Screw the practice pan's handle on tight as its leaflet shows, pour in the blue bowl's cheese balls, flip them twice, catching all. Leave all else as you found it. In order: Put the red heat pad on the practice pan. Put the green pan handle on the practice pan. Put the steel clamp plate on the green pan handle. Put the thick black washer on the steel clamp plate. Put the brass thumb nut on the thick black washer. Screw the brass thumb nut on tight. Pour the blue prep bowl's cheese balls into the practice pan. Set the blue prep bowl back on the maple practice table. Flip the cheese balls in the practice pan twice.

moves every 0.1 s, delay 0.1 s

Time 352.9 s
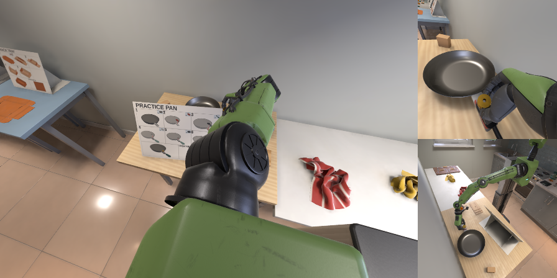C555 R526657416472593477456508589024t514526624i523568625m506563625r490542557e542573346 E426556

Rt504511498i499495499m500496499r500501499
R498500500500499501500t503509498i499496499m500497499
Rt501503500i500499500m500499500
Rt500499500i500501500m500501500r500499501
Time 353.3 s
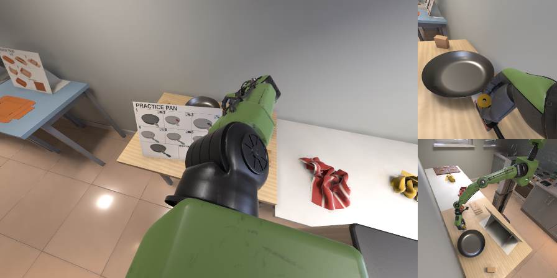C555 R526657416471593477456508589024t513526624i523568625m506562625r490543556e542574346 E426556

Rt500498500i500502500m500503500
Rt500497500i500504500m500504500
Rt501496500i500505500m500505500
Rt502493500i500506500m500510500r500499503
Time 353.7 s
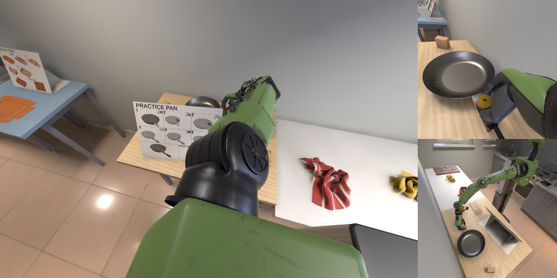C555 R525657416471593477456508589031t513523624i524572625m506566625r490542557e542573346 E426556

Ri500504500m500509500r500499505
Rt501497500r500499505
Rr500499505
R500500500500499499500r500499504
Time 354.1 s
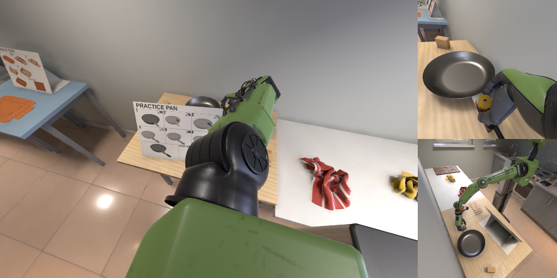C555 R525657416471593477456508589043t515517624i524575625m507575625r490541562e542573346 E426556

R499498500504489493500
R497497499508477486500r500500502
R494497498513465483500
R494499496516457484500
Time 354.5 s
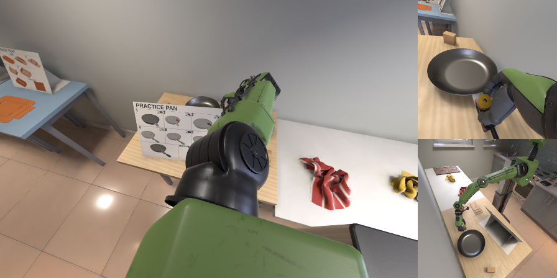C555 R525657416488597480438508578043t515518624i524575625m507575625r490540566e540569348 E426556

R495499495517453487500
R497499495518452490500
R499500495519452494500
R500500495520452497500
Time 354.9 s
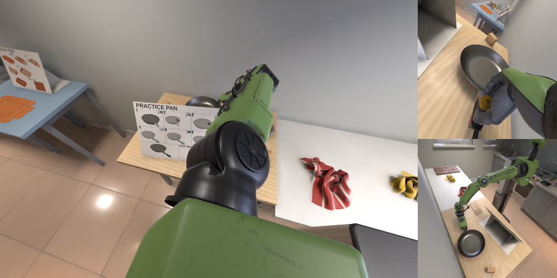C555 R524657415510599511402508517042t515518624i524575625m507575625r490540566e539567350 E426556

R502500495520457501500
R503500496518465503500
R502501497512479503500
hold
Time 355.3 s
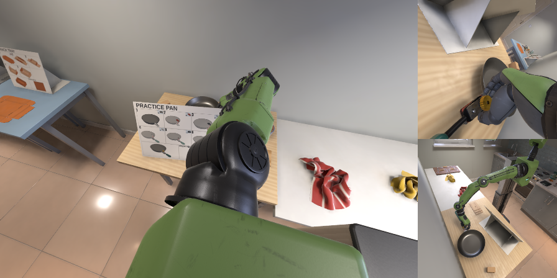C555 R525657415497593536404508472043t515518624i524575625m507575625r490540566e541570348 E426556

hold
hold
Rt500505500i500496500m500496500
hold
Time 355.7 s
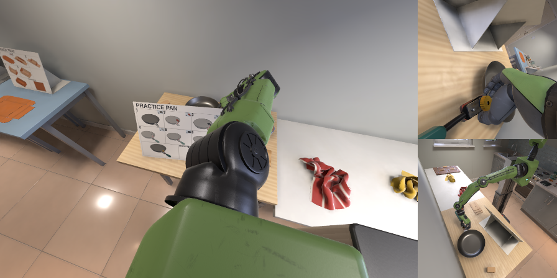C555 R525657414495592538405508470041t515518624i524575625m507575625r490540566e541570348 E426556

Rt500505500i500496500m500496500
Rt500504500i500496500m500496500
Rt500504500i500496500m500496500
Rt500504500i500496500m500496500
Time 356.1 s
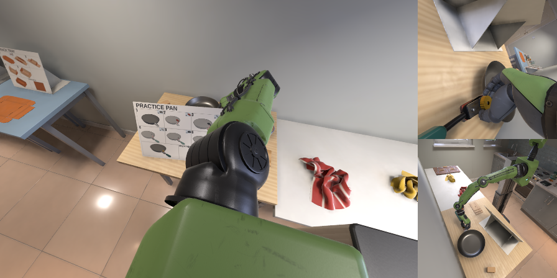C555 R524657414495592538405508470031t515523624i524570625m506570625r490540566e541570348 E426556

Rt500499500i500496500m500496500
Rt500499500i500496500m500496500
Ri500496500m500501500
Rt501505499i500499500m500499500
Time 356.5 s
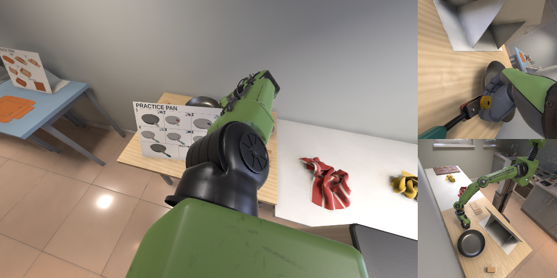C555 R524657414495592538405508470028t515523625i524566625m506566625r490540566e541570348 E426556

Rt501510498i499498499m500498499r500500498
Rt501510498r500500497
Rt500507499
R499499500t500507499i500496499m500497499r500500497
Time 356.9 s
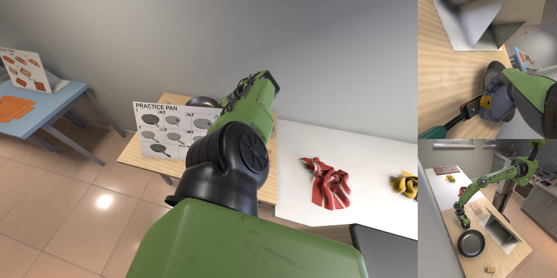C555 R524657414495592538405508470026t515525624i523566625m507567625r490540563e541570348 E426556

R499499501498503499500r500500497
R498499502493512498500
R498499503487523497500r500501497
R498499504483532498500
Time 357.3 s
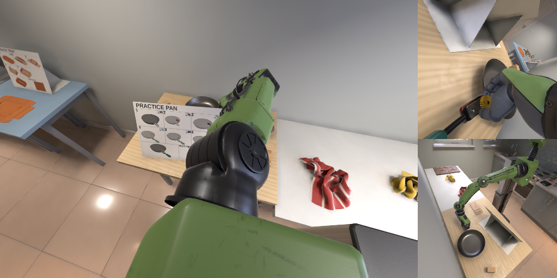C555 R524657415503596529401508485025t514526624i524566625m507566625r490541560e540568349 E426556

R499499505482537500500
R500499505483540502500t502507498r500501498
R500499504484541504500
R501499504485541507500
